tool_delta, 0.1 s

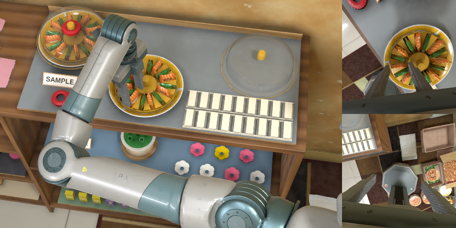R 426 1068 576, 0 100 0, 88 0 -47, 128. L -120 1311 846, 6 100 -4, 51 0 86, 54. Base. Camera 2213, -1 86 51, 100 1 0

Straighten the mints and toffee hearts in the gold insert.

R500500500 L500500502500499500500 B500500500
